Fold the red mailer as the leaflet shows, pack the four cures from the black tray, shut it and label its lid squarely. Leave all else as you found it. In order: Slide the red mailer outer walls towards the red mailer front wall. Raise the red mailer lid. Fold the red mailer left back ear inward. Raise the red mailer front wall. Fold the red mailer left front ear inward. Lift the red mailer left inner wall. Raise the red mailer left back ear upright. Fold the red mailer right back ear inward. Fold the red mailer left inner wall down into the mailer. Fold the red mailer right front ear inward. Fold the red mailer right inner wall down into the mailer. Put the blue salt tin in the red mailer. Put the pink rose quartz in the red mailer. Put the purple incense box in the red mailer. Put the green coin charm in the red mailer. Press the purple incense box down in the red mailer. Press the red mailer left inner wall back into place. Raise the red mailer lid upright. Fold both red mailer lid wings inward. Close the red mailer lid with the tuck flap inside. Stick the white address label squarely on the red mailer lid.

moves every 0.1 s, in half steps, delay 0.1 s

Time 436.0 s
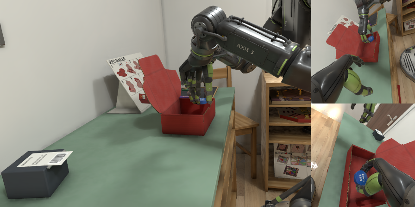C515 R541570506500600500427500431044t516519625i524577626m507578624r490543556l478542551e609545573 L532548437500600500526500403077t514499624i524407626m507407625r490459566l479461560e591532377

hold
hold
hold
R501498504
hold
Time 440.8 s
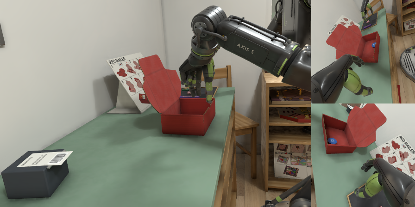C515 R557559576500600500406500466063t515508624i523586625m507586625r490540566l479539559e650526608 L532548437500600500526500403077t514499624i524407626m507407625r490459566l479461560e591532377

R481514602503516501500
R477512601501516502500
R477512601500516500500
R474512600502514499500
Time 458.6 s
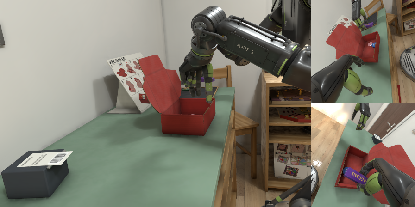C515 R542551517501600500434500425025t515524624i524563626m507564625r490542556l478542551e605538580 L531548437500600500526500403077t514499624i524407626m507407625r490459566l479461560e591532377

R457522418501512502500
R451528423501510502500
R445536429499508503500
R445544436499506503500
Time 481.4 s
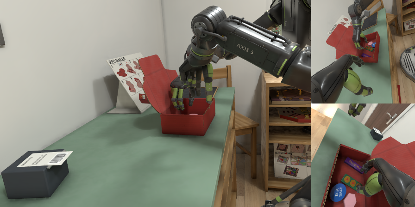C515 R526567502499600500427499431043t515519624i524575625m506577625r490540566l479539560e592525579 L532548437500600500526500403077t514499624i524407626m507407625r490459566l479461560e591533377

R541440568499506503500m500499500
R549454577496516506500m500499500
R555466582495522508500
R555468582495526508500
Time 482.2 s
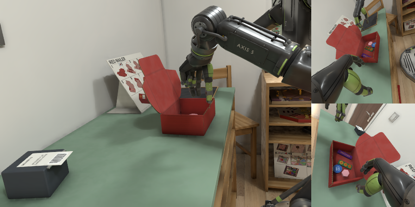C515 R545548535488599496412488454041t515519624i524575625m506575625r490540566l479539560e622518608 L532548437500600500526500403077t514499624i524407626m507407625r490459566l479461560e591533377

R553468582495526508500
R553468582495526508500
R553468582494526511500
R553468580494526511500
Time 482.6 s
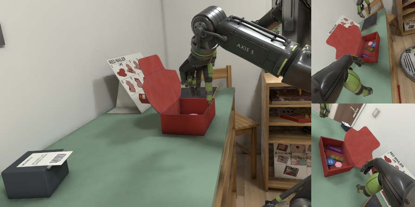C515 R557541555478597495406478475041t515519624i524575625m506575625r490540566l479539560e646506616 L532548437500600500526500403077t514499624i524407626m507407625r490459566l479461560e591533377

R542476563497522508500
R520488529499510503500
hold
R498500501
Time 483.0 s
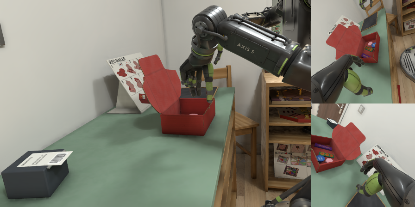C515 R563537563474596496405474484041t515519624i524575625m506575625r490540566l479539560e657495618 L532547437500600500526500403077t514499624i524407626m507407625r490459566l479461560e591533377

hold
hold
hold
hold
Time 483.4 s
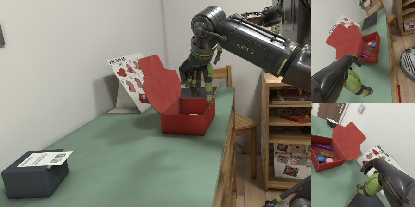C515 R562538563475597496405474484041t515519624i524575625m506575625r490540566l479539560e657495618 L532548437500600500526500403077t514499624i524407626m507407625r490459566l479461560e591533377

R503498497
hold
hold
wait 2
Re502506499
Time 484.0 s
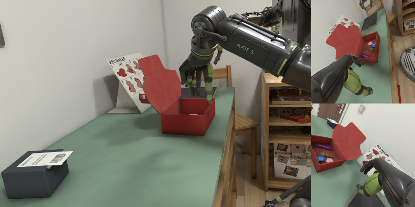C515 R562538563475597496405474484041t515519624i524575625m506575625r490540566l479539560e657495618 L532548437500600500526500403077t514499624i524407626m507407625r490459566l479461560e591533377

Re503518497
Re504530494
Re503536492
Re503540490
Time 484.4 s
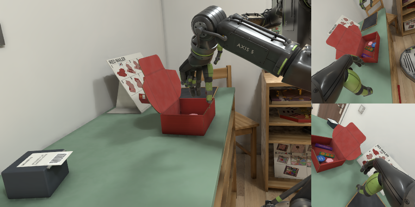C515 R562538563475597496405474484041t515519624i524575625m506575625r490540566l479539560e657501617 L532548437500600500526500403077t514499624i524407626m507407625r490459566l479461560e591532377

Re504546488
R501498497e502554484
Re500564478
Re500572472
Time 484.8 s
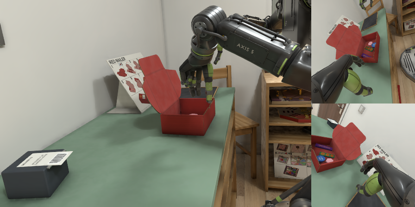C515 R562538563475597496405474484041t515519624i524575625m506575625r490540566l479539560e658512614 L532548437500600500526500403077t514499624i524407626m507407625r490459566l479461560e591532377

Re495578465
R500496500e493580460
Re488582453
Re483580446
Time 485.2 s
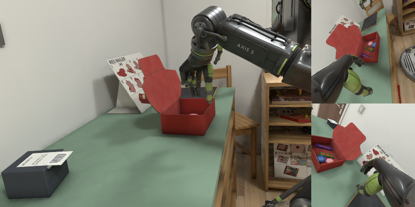C515 R562538563475597496405474484041t515519624i524575625m506575625r490540566l479539560e657529605 L532548437500600500526500403077t514499624i524407626m507407625r490459566l479461560e591532377

R501498497e479578441
Re482556453
hold
hold
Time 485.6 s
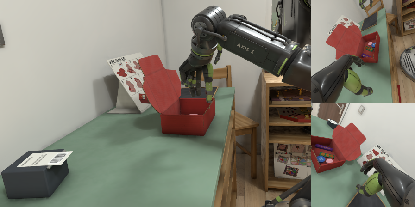C515 R563538563475597496405474484041t515519624i524575625m506575625r490540566l479539560e654540596 L532548437500600500526500403077t514499624i524407626m507407625r490459566l479461560e591532377

hold
B498505497
B492517491
B485532484
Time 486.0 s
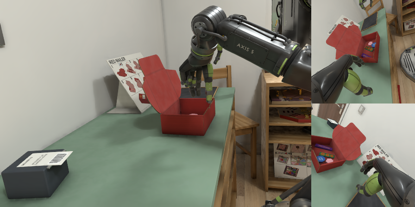C515 R564538562475597495404475486041t515519624i524575625m506575625r490540566l479539560e655540593 L531547437501600499525499403077t514499624i524407626m507407625r490459566l479461560e590532375

B480544478
B478549476
B479547476
B483539480
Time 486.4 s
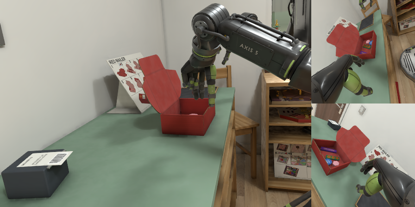C515 R572537545474597498404474491041t515519624i524575625m506575625r490540566l479539560e665540571 L532548422500600500519500402077t514499624i524407626m507407625r490459566l479461560e586532357

B488526486
R499504516498500501500 B495511494
R500504513
hold
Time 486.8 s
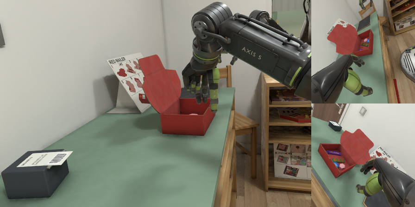C515 R575537538474597499404474494041t515519624i524575625m506575625r490540566l479539560e670540562 L532548417500600500515500401077t514499624i524407626m507407625r490459566l479461560e583532352

hold
hold
hold
hold
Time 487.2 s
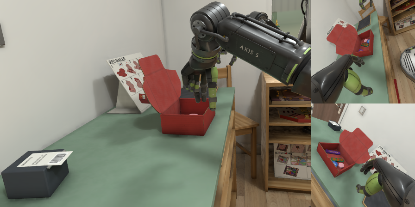C515 R575538539474597498404474494041t515519624i524575625m506575625r490540566l479539560e669540563 L531548418500600500515500401077t514499624i524407626m507407625r490459566l479461560e584532352

hold
hold
R468508478500504496500t500505500i500496500m500495500 L480506531494514501500t501495500i500504499m500506500
R434518451500506491500 L458514558487528502500t501488500i500510499m500512500
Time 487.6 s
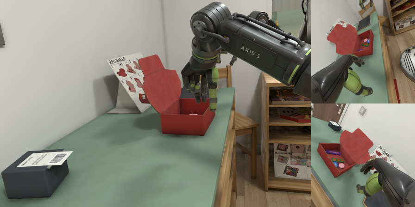C515 R573538537475597499403475495039t515520624i524574625m506574625r490540566l479539560e665541562 L530548420500600498512498401075t515498624i524409626m507409625r490459566l479461560e581532354

R415520440501508488500i500496500m500495500 L443518569484534504500i500511500m500512500
R415520440501508488500t500504500i500496500m500495500 L443518569484532504500t500489500i500513500m500512500
R419520438500508491500t500504500i500496500m500495500 L448516569486532503500t500490500i500511500m500510500
R426520439500508491500t500504500i500496500m500495500 L456512563486530503500t500492500i500505500m500505500
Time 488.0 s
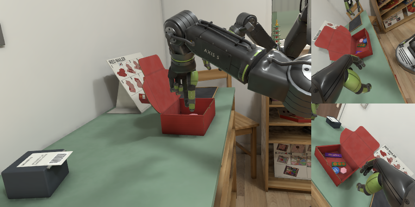C515 R554544524484599500401484501027t515525624i524568625m506567625r490540566l479539560e639546554 L517553434497599487487487402044t515484625i524424625m507425625r490459566l479461560e563531371

R426518439500508491500t500504500i500496500m500495500 L475506540490520503500t500498500i500503500m500503500
R425518437500508491500t500504500i500496500m500495500 L494500514i500500501m499500500
R430522433500508491500t500504500i500496500m500495500 Lt500497500i500503500m500503500r500500499l500500499
R436524427500508491500t500504500i500496500m500495500e428484447 Lt500497500i500501500m500501500r500501500l500501500
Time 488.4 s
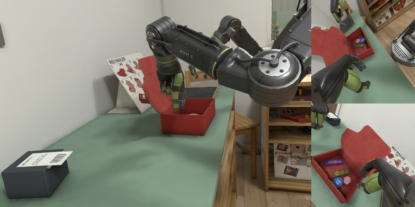C515 R540548512491600500401491506018t515530624i524564625m506561625r490540566l479539560e620545542 L514554439495598483479482404040t515481625i524426626m506427625r490459566l479461560e558529378

R442528422499508489500t500504500i500496500m500495500e429468467 Lt500494499i500504499m500503499l500500499
R447530424500508491500t500504500i500496500m500495500e434466468 Lt499500500i500500499m500499500l500500501
R454536424499506494500t500505500i500496500m500495500e449480454 Li500499500
R460544426t500505500i500495500m500495500 Lt500502500
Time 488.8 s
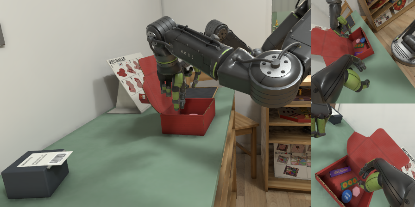C515 R528555496499600501401499512008t515535624i524559625m506555625r490540566l479539560e606540533 L514554439495598483479482404034t515477624i524429625m506428625r490460566l479461560e558530378

R469562440t500505500i500495500
R480580456500500500500t499505500i500495500
R491594478t499505500i500495500
R499594494t500504498i499498499m500497498r500500499
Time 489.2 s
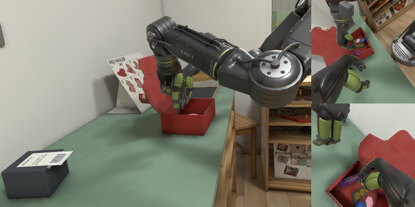C515 R521569483501600501401501513000t515540625i524553626m506551626r490540566l479539560e605542524 L514554439495598483479483404036t515479624i524427625m506427625r490460566l479461560e558529378

R504572503t501509496i499496498m500495497r500500497l500501498
R505542504t501509497l501500497
R504526503t500504499i500499499m500498499r500500497l501500497
R504522503i500499500r500500497l500500498
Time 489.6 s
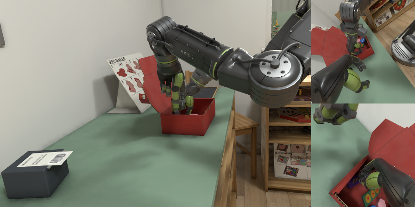C515 R521583483501600500401500513000t515543624i524551625m507550625r490540563l479539557e609545523 L514554439495598483479482404036t515479624i524427625m506427625r490460566l479461560e558529378

R509512509t500503499l500501498
R514504518r500501498
R516506523t500508497i499496498m499496498
R516498523t501513495i498493497m499493497r500501498l500501499
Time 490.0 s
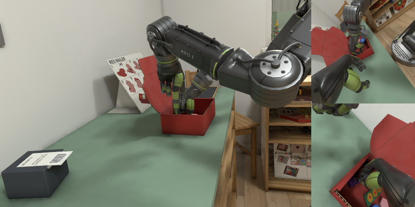C515 R522585485500600500401500513000t516543624i524552625m507550625r490541560l479540555e611546525 L514554439495598483479483404036t515479624i524427625m506427625r490460566l479461560e558529378

R514466518t501513495r499501498l500501498e499492521
R509428509i498494498r499501497e485482519
R513402507l500501498
R523400518r500501498l500500498
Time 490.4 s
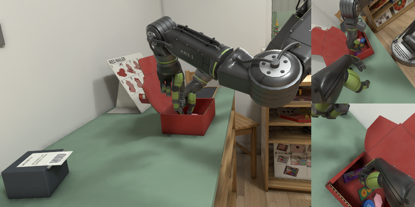C515 R524575488500600500401500513000t515544624i524551625m506549625r490542558l478541553e609544529 L514554439495598483479483404036t515479624i524427625m506427625r490460566l479461560e558529378

R538410534
R551424550r500501499l500500499e508480559
R561440563e520476578
R566450567499500498500t500504499i499498499m500498499r500501498l500501498e531482574
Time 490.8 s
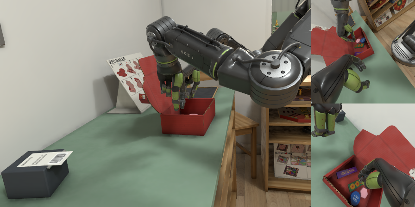C515 R532557496499600500401499513000t515544624i524551625m506549625r490543556l478542551e611540540 L514554439495598483479483404036t515479624i524427625m506427625r490460566l479461560e558530378

R570454570t500502500i500499500m500499500r500500501l501500500e540488565
R565458565t500502499r500499502l501499502
R541474540m499499499r500499503l501499503
R516490514r500499503l501499503
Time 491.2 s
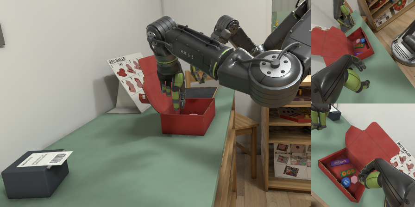C515 R546548510499600500401499513000t515542624i524551625m506550625r490542558l478541552e619538551 L514554439495598483479483404036t515479624i524427625m506427625r490460566l479461560e558530378

hold
hold
Rm501498499r500500501l500500501
hold
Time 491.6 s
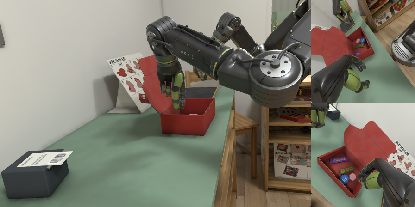C515 R546548510500600500401500513000t515542624i524551625m505550625r490542560l479540554e619538551 L513554439495598483479483404036t515479624i524427625m506427625r490460566l479461560e558530378

L504496503
L505496504
Ri499499499
hold
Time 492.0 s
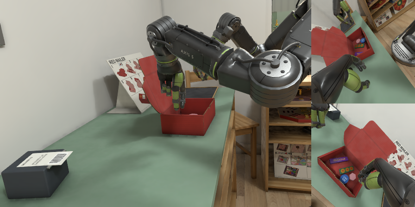C515 R546548510500600500401500513000t516542624i524551625m507550625r490542561l479540555e619538551 L514553439495598483479483404036t515479624i524427625m506427625r490460566l479461560e558530378

Rt500504499
hold
R493504490t500503499m499499500 L503498501
R466516461
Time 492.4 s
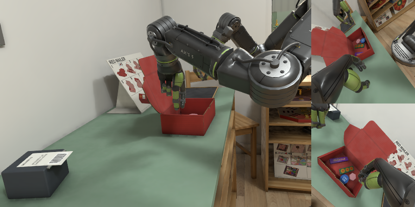C515 R546548509500600500401500513000t516542624i524552625m506550625r490542561l479540555e618538551 L514553440495598483479482404036t515479624i524427625m506427625r490460566l479461560e558530378

R443524437
R434528428
R433530426t500503499m500498499
R437534429
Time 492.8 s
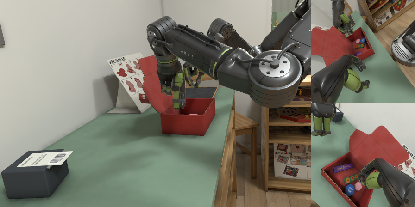C515 R532555495501600500401501513000t515542624i524552625m506550625r490542561l479540555e608539538 L514554439495598483479482404036t515479624i524427625m506427625r490460566l479461560e558530378

R443544437
R457566452
R473586469e502514470
R488598486
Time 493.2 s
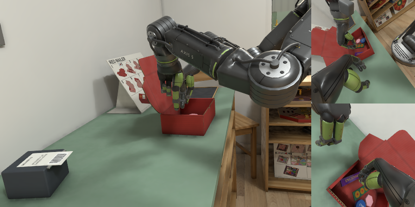C515 R522569484501600500401501513000t515542624i524552625m506550625r490542561l479540555e604540527 L514554439495598483479483404036t515479624i524427625m506427625r490460566l479461560e558530378

R497590499
R503564501
R503538501
R503528501
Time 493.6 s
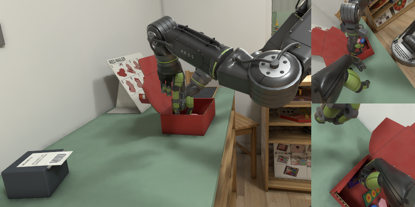C515 R521584483501600500401501513000t515542624i524552625m506550625r490542561l479540555e607543525 L514554440495598483479482404036t515479624i524427625m506427625r490460566l479461560e558530378

R503524501
Rt500505499i500498500m500498499
Rt501510497i499496499m500496498
Rt502514495i498494498m500494497r500500498l500500498
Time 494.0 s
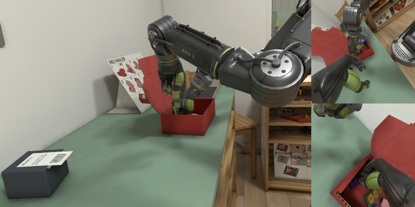C515 R521585483500600500401500513000t515543624i523551625m506550625r490542560l479540555e608544525 L514553439495598483479483404036t515479624i524427625m506427625r490460566l479461560e558530378

hold
R505516506r500501497l500501498
R511516512t502513495l500501498
R515514520r500501498
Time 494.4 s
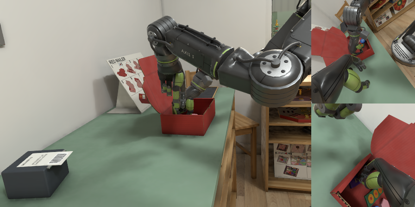C515 R521585483500600499401500512000t515543624i523551625m507549625r490543558l478541552e608544525 L514554439495598483479483404036t515479624i524427625m506427625r490460566l479461560e558530379

R517514525
R521514528
R521514528
R519512524
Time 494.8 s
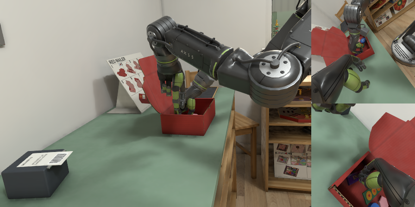C515 R524585487499600499401499512000t515544624i523551625m507549625r490543557l478541551e611545529 L514553439495598483479483404036t515479624i524427625m506427625r490460566l479461560e558530378

R514512518r499500499
hold
hold
R508484507
